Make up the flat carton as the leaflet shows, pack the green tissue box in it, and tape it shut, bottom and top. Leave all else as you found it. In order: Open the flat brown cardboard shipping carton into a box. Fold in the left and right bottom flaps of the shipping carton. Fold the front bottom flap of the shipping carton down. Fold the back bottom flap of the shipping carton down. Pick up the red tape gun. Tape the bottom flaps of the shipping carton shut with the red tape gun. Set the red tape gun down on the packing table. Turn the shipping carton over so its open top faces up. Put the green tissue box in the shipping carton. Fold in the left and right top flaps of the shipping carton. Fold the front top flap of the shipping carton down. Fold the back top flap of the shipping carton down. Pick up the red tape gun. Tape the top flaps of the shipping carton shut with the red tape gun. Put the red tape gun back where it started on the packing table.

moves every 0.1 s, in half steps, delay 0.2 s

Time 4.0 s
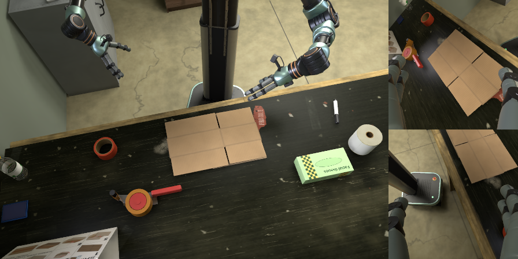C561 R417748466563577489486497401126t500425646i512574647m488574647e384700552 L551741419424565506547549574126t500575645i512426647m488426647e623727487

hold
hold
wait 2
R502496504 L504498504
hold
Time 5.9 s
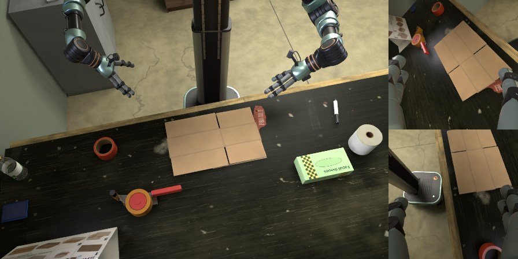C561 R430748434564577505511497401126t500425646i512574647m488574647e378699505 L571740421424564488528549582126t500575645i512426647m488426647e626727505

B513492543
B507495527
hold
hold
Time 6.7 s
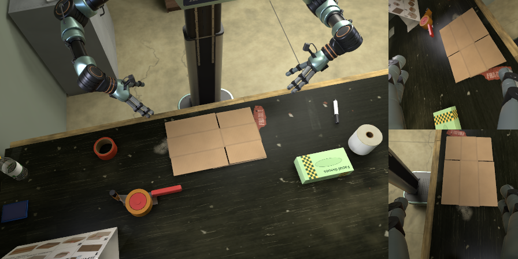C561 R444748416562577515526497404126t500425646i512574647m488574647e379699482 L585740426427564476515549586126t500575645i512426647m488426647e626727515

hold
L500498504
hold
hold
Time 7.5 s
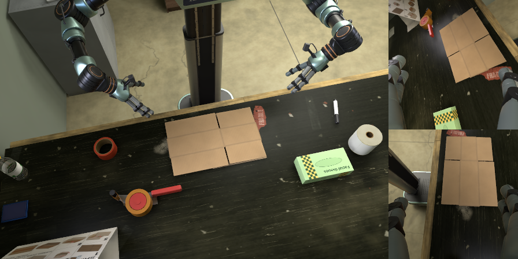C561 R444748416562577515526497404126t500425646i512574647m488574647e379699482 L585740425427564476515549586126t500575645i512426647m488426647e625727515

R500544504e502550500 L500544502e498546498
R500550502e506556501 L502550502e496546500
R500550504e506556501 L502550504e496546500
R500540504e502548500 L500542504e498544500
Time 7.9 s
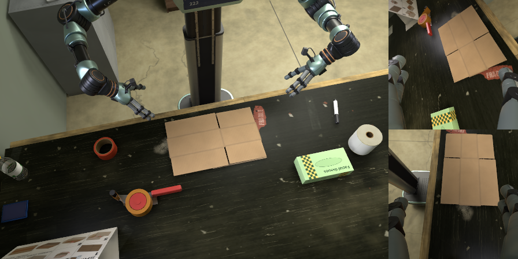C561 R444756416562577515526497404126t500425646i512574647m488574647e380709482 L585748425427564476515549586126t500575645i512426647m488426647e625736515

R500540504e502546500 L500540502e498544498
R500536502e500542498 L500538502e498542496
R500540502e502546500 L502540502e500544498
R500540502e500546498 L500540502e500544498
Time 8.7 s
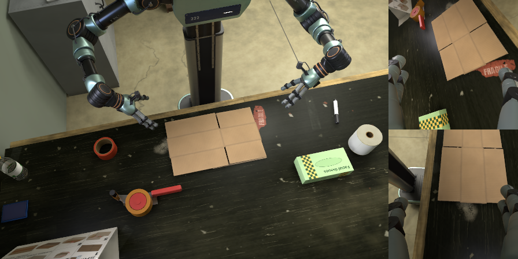C561 R443774416562577515526497404126t500425646i512574647m488574647e379725482 L585766425427564476515549586126t500575645i512426647m488426647e625753515

hold
hold
hold
R494522495498502500500 L509520493490510505500
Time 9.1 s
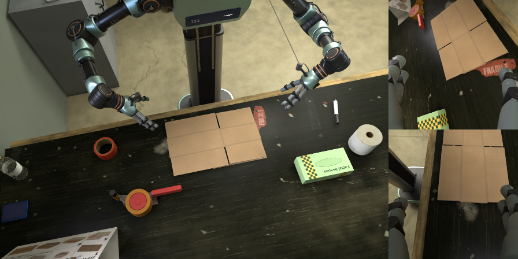C561 R443774416562577515526497404126t500425646i512574647m488574647e379725482 L585767425427564476515549586126t500575645i512426647m488426647e625753515

R489544487496502500500 L516540483479520508500
R489556485494502499500 L514552481473526512500
R489554485494502499500 L508552483471524511500
R491556489496504502500 L503552488471522511500
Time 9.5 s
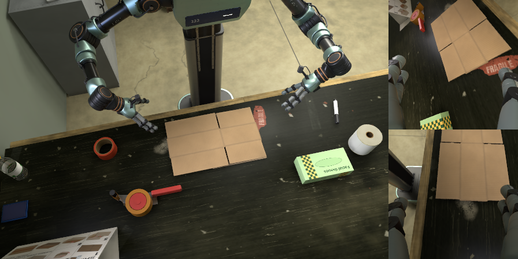C561 R442780414563577513525495403126t500425646i512574647m488574647e383733483 L587772423422559477521558579126t500575645i512426647m488426647e621757512

R494554495 L499548492471520511500
R498556500 L495552493469520511500
R502556502 L490550495469518511500
R504556502 L484548497469516511500
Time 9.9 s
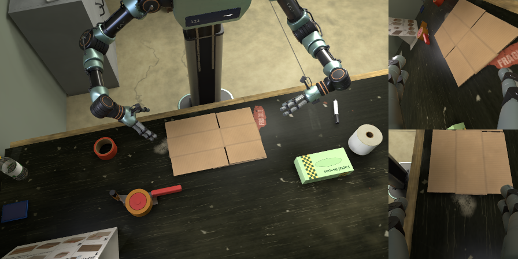C561 R440793412563577510524493403126t500425646i512574647m488574647e389743484 L587783420414546479526575561126t500575645i512426647m488426647e615761508

R506558505 L480548500469516513500
R507556509 L476546504467514513500
R511554511502498500500 L474544504467512513500
R515554515504498500500 L469542505467510513500
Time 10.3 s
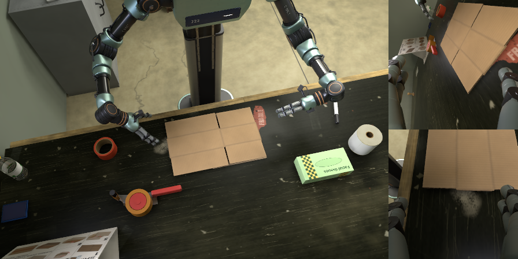C561 R441805412563577510524493403126t500425646i512574647m488574647e395751485 L583793419407533481523589539126t500575645i512426647m488426647e608764504

R517552516504498500500 L465542507467510515500
R518552518504496500500 L461540509467508515500
R519546516 L461536509469506513500
R513530511502498502500 L473522508479504508500
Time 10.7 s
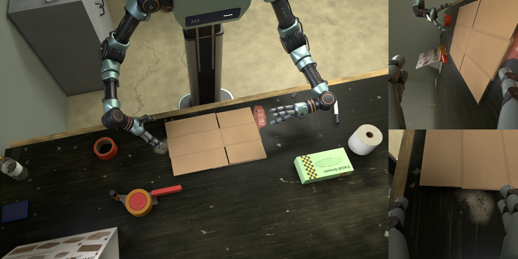C561 R444816415563577513525496403126t500425646i512574647m488574647e403758486 L576802420403518482515598515126t500575645i512426647m488426647e602766499

hold
R502498502 L500498502498500500500
hold
hold
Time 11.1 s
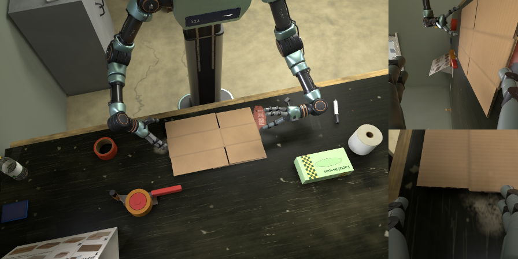C561 R447822416562577515527497404126t500425646i512574647m488574647e406761486 L572806421402510483510599502126t500575645i512426647m488426647e599767497

R508512501 L492512499
R518524502 L482522496
R522522502 L482520496
R518512504 L488508499
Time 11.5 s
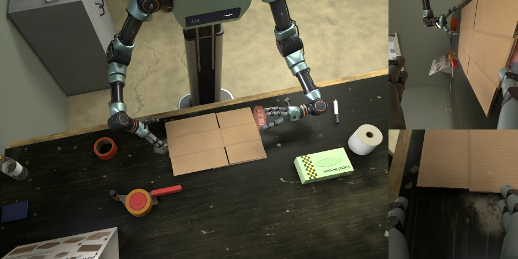C561 R448824416562577515527497404126t500425646i512574647m488574647e409762485 L570808421402510482510600502126t500575645i512426647m488426647e598767496

R516502505 L492502501
R514498505 L494498503
R512498505
R510498505
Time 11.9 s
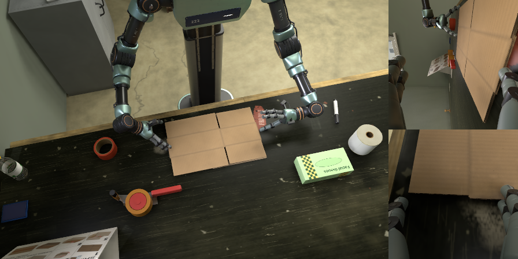C561 R452826417562577515527497404126t500425646i512574647m488574647e411764486 L568810420402510482510599502126t500575645i512426647m488426647e597767495

R508490503 L500498500
R506484503498498498500
R502480502497494494500
R498482502493490487500
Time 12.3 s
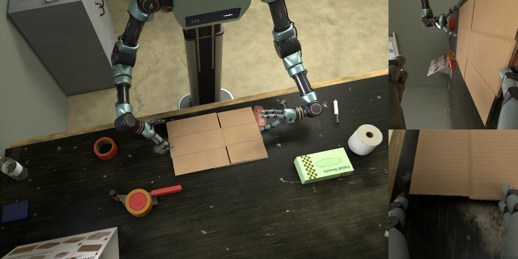C561 R453825417562577515526497403126t500425646i512574647m488575646e411764487 L568810420402511482510599503126t500575645i512426647m488426647e597767495

R496482500491488483500m500498501
R496480500490486481500
R498480500490484481500
R498482500488484479500m500497501
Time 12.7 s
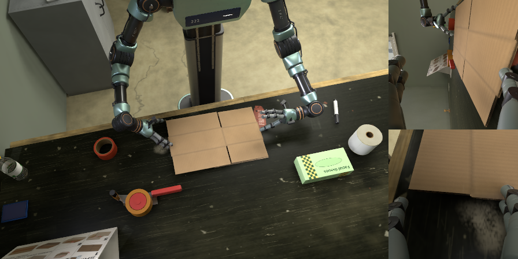C561 R452822417568572515531490405126t500425646i512574647m488575646e408762486 L568810420402511482511599503126t500576645i512426647m488426647e597767495

R500484500488486479500 Lt500499501
R502484500488486481500
R504484498486486481500m500497501
R508484499486484481500
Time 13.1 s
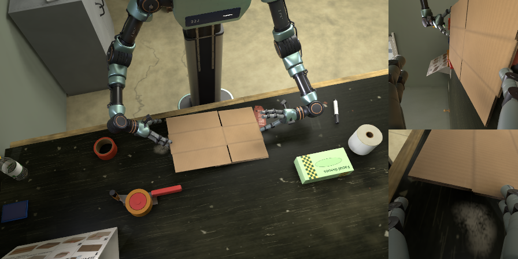C561 R451818416576563515537478410126t500425646i512574647m488575646e407761484 L568810420402511482511599503126t500576645i512426647m488426647e597767495

R510486499486486483500 Lt500498500
R512486501486486483500m500496502
R514486501484484480500m500495502
R518486500482484478500m500494503
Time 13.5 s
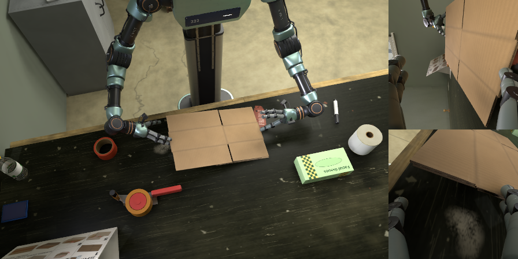C561 R452815415583555515539464415126t500425646i512574647m488576645e407761483 L568810420402512482512599503126t500575645i512426647m488426647e597767495

R524486498480482476500m500493503
R530488499478482476500m500492503
R534488497476482478500i500497501
R540490498474482478500m500490504 Lt500497502
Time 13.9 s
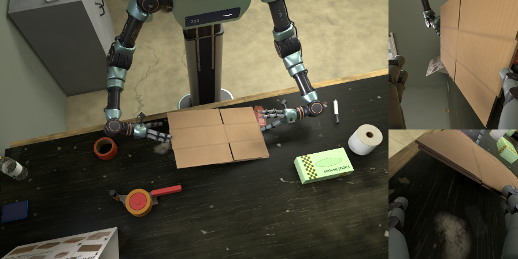C561 R454812414589542515538447424126t500425646i512577646m488578645e410762480 L569809420402513482512599503126t500576645i512426647m488426647e597767496

R546492500474482480500i500494503m500488505
R552494501474482482500i500492504m500486506 L492502501497500510500t500496502
R556494499474482482500i500490504m500484506 L492502501497500512500
R553492495474486482500i500492503 L494500501
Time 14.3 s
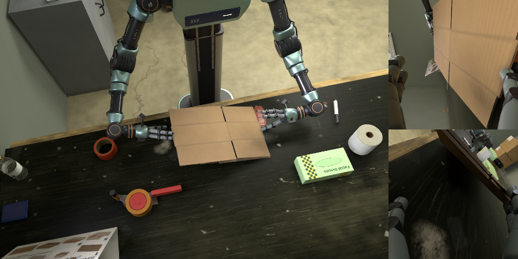C561 R459810412595529514531427439126t500425645i512579645m488578645e415764477 L569809420403514482513599503126t500576645i512426647m488426647e598767496

R547492494473488484500i500499500 L496498502499500510500
R549494494473490484500i500502499m500495502
R551496495473492484500i500503499m500495502 L496498504497500508500
R553496493473494484500i500502499m500495502 L496498504497500508500
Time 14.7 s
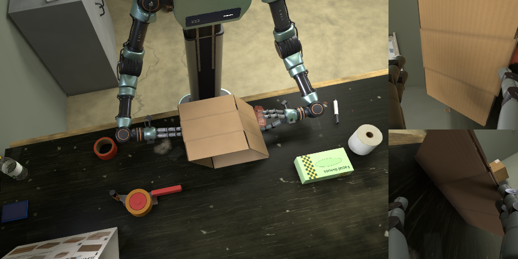C561 R470809411597518517524413457126t500425646i512571648m488571648e422766473 L569810420402509482509600502126t500575646i512426647m488426647e597767494

R553496493473494484500m500498500 L498498502497500508500
R553498493471496483500m500501499 L498496502499500508500
R553500493471498485500i500496502m500503499 L498496502
R553500491471498485500i500495502m500504498 L498498502497500506500t500498501
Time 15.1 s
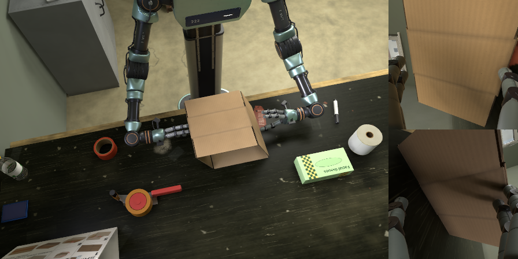C561 R480808409598508518513404475126t500425646i512578645m488567649e430767469 L569810420402505482505600501126t500575646i512426647m488426647e597766492

R549500490475498488500i500496502m500504499 L500498504497500506500
R547500492475500490500m500503499 L500496504499500506500
R543502492475500492500m500502499 L500496502
R537502495478500494500m500501499 L500496502500500504500t500498501
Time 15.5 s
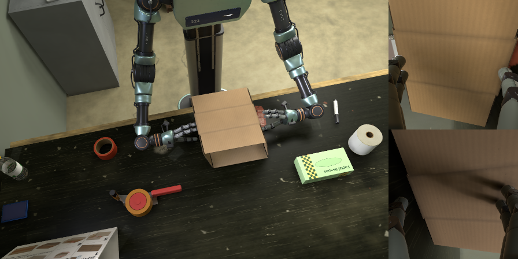C561 R491808406598501518502400495126t500425646i512574647m488573647e438767464 L570810420402502482502600501126t500575646i512426647m488426647e597765491

R516504499494500499500i500497501 L510496505
R491506507510500503500m500501500 L517496508
R485496507512500503500 L514490505
R495488506 L504486504
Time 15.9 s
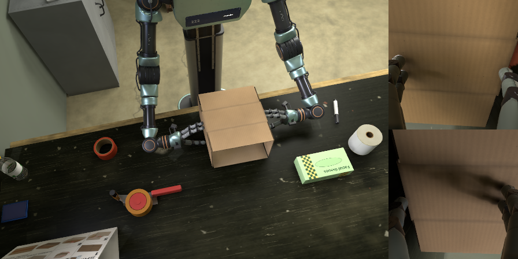C561 R496809405598500518499400504126t500425645i512574647m488574646e441767462 L572810420402500482500600501126t500575646i512426647m488426647e599764489

R506488505 L492488501t500499500
R514494505 L486494501
R518498504 L482496498
R516498503i500499500m500499500 L484498499
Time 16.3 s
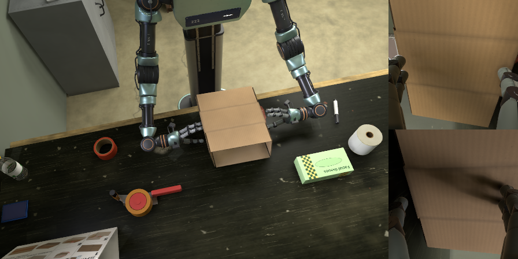C561 R496808406598500518500400500126t500425645i512573647m488575646e440768465 L572808420402501482500600501126t500575646i512426647m488426647e598765491

R510498503 L488496499
hold
hold
Ri500497502m500497502 L494498501
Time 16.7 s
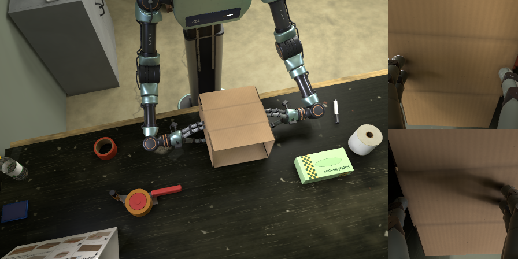C561 R498808406598499518499400500126t500425645i512575646m488576646e441768465 L570808420402501482500600501126t500576645i512426646m488426646e598766492

hold
Rm500496502
Ri500496502 L494492501t500497501
Rm500495502 L494470501
R506498505i500495502 L492444499
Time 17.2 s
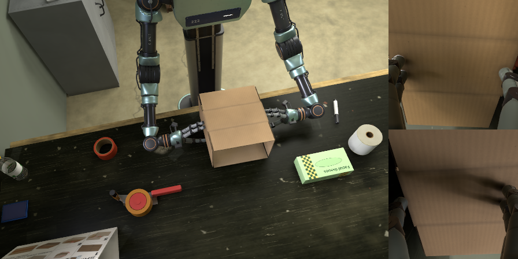C561 R498808407598499518499400500126t500425645i512576646m488576646e441768465 L570808420402500482500600501126t500576645i512426646m488426646e598766492

R510498505m500495502 L490422501i500501501m500501501
R514500505m500494502 L486406501
R520498506 L480398500i500502501m500502501
R526498504m500494502 L474396498t500498501i500503501m500503501
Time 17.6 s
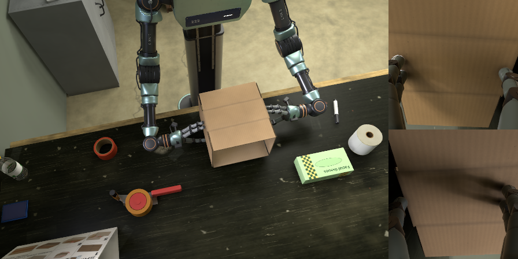C561 R498808407598498518498400500126t500424645i512575647m488576646e441768465 L570796420402501482500600501126t500575645i512424646m488424646e599768501

R532498505t500502501i500496501 L468398495t500499501i500504501m500504501
R535496507t500504501 L466408495i500505502m500506502
R535494507t500505502 L466420497498500500500t500501500i500507502
R534494507t500507503i500501500m500499500 L468434499i500508503m500508503
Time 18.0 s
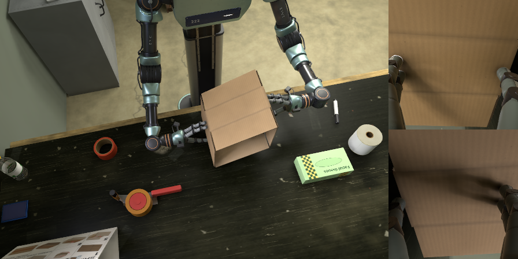C561 R502808407598499518499400500126t500421644i512571648m488572647e443769466 L566775419402500482500600501126t500572646i512422645m488422645e602768506

R528494505t500508504m500501500 L476458500t500502499m500509503
R516496505t500505502i500503499m500503499 L484474499t500502500i500504502m500504502
R508496503i500503499m500503499 L492490499t500502499
R504496500m500504499 L496500502
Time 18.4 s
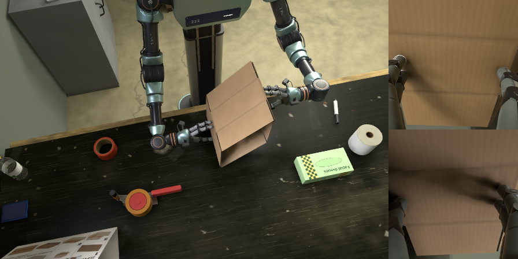C561 R507808408598499518499400500126t500426646i512571648m488570648e446770467 L561763419402500482500600500126t500574646i512427647m488427647e601769507

R496496500t500499500i500504498m500504498 L504520504t500501499i500501500
R488494499t500499500m500504498 L514542505m500501500
R478496498m500503499 L522566506i500501500
R474496496t500499500i500503499m500503499 L524584506t500502499i500500501
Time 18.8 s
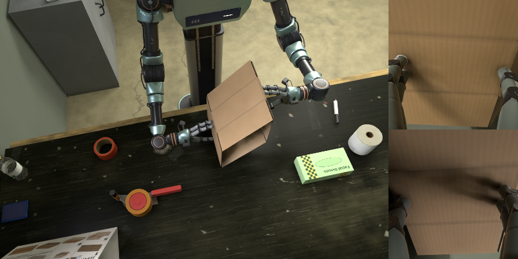C561 R506808408598499518500400500126t500427646i512572647m488572647e445770467 L562765419402500482500600500126t500574646i512428647m488427647e601769507

R476496496i500503499m500503499 L520594506i500500501
R480498496t500499499 L516600505t500503499m500502501
R486498499 L512606505i500501500m500502501
R490498499i500501500m500501500 L506604505
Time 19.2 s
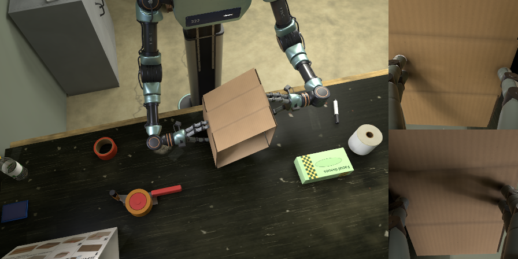C561 R501808407598500518500400500126t500426646i512575646m488574646e442769466 L567782420402500482500600500126t500574646i512426647m488426646e600769504

R496498502t500498499 L502594502t500503499i500500499
L496578502i500499499
R504496504 L494544501i500498499
Ri500500501 L492516503m500499500
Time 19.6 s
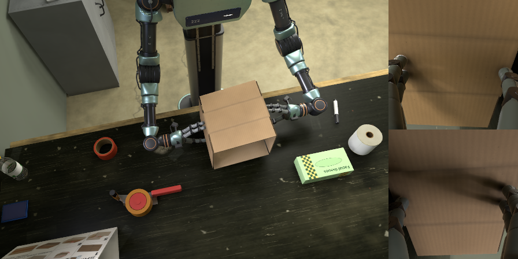C561 R498808406598500518500400500126t500426646i512576646m488575646e441768465 L570803420402499482499600500126t500576645i512428647m488428647e598766494

Rt500497499i500499500m500499500 Lt500501500i500497499
R506498505i500499500
Ri500499500 Lt500501500i500497499m500499499
Lt500500499m500498499
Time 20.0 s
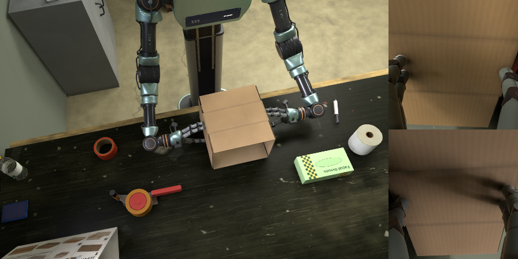C561 R498808407598500518500400500126t500425645i512575646m488574646e441768465 L570807420402499482499600500126t500576645i512427647m488427647e598766493

R506494503502500502500 L492496499502500500500
R506476501512500503500 L492478497514500501500
R504456500522500504500i500499501m500500501 L490460497526502504500m500498499
R502448502530500507500t500499500 L490452499532502505500t500500501
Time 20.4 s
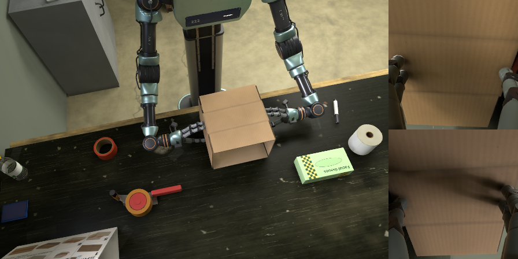C561 R498806406598500518501400496126t500424645i512575646m488574646e440768466 L570805420402500481499600504126t500575645i512424646m488426647e598766494

R502450502534500507500 L490456499534500507500i500501501m500499500
R502454498535500507500 L490458497537500507500i500502501
R504458498535500507500i500499500 L488460497537500507500
R504462498535500507500 L488464495535500507500i500503501
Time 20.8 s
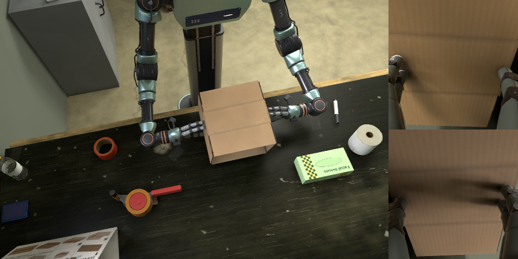C561 R497796406598500518505404473126t500424645i512574647m488574647e437770470 L569796419402500482494596528126t500575646i512424646m488426646e599768499

R502464498535500507500m500500499 L488466497535500507500t500501499
R502470500534500507500 L488470497535502507500
R504472500536500505500t500501500 L490472497535502507500i500503501
R504476500536498505500 L490476497535502507500i500503502
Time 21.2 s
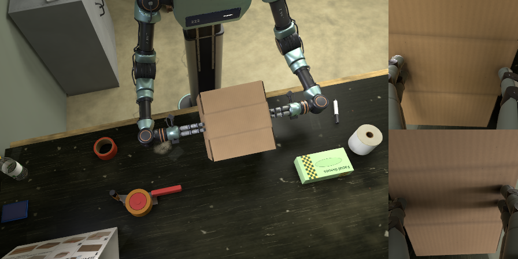C561 R496790405598501518510414449126t500424645i512574647m488573647e435770472 L569790418402499481490585551126t500575645i512425646m488426647e599768501

R502478498535498507500m500501500 L490478497538500505500i500504502m500499500
R502482498535500507500t500501501 L490482497536500505500
R502484498535500507500t500501501 L490486497535502507500
R502488500535500507500 L490490497535502507500m500500499
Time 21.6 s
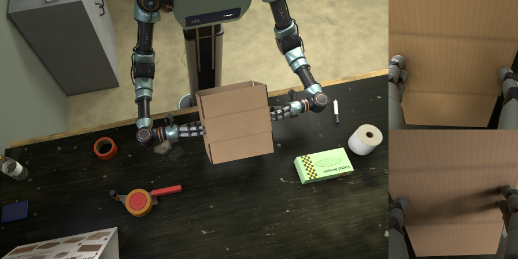C561 R496786404598500518513431429126t500424645i512574646m488574646e434769471 L568786417402500481486569572126t500576645i512425646m488426647e600768502

R502490500535500507500 L488492497535500507500t500499500i500504501
R502496500535500507500 L488496497535500507500m500499499
R502500498535498507500 L490500497535502507500t500498501i500504501
R504504498536498505500t500501500 L490504497535502507500m500498500
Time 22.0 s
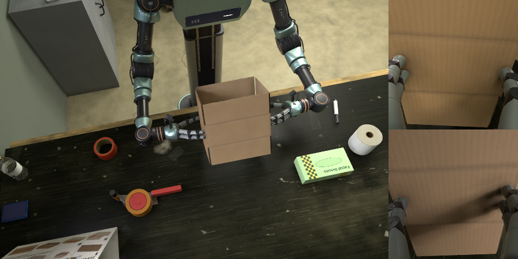C561 R495785403598500518516453413126t500424646i512574646m488574646e433769471 L567785417402500481483547587126t500577644i512426646m488427646e599768502

R504506498536500505500t500501500 L490506497535500507500t500498502
R502508500535500507500 L490510497535500507500
R502512500535500507500i500498501 L488512497534502507500t500497502
R502516500535500507500t500502501m500499500 L488514495535502507500t500497501
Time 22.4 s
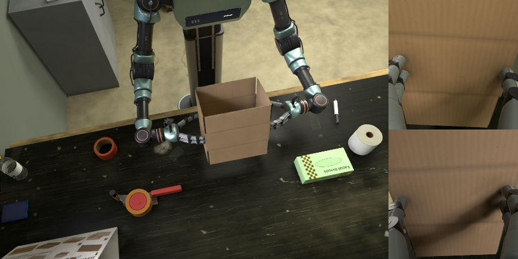C561 R494786402598500518517477404126t500424645i512574646m488574646e434769469 L567787416402500481482522596126t500576645i512426646m488427647e598768500

R502518500534498505500 L490516495534500507500i500504502m500498499
R504512500522498504500 L490512497522500504500
hold
Rm500499501
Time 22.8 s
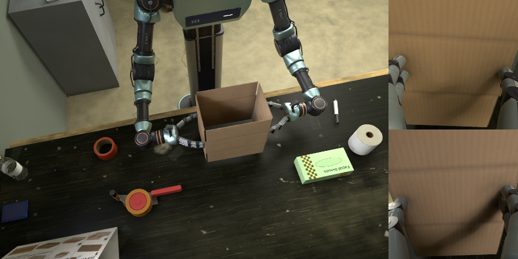C561 R494790401598500518518500402126t500425645i512575646m488574646e435768467 L566790415402500482482500598126t500575646i512426646m488426646e597768498

hold
Ri500497501
B500499500
B500498500
